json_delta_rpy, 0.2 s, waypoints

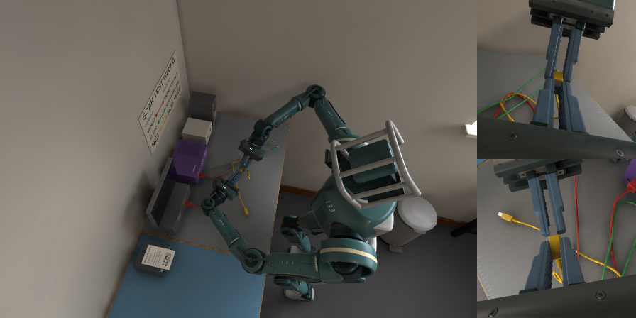R 462 -158 131, 26 57 -78, 91 -42 0, 12. L 477 -126 122, -41 -91 -6, -91 41 -1, 7. Base. Camera 373 539 1271, 9 -54 -84, -98 -21 4

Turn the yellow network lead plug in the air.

{"right": {"position": {"x": 0.0, "y": -0.1, "z": 0.0}, "grip": 0.25}, "left": {"position": {"x": 0.1, "y": 0.1, "z": 0.1}, "grip": 0.00}}
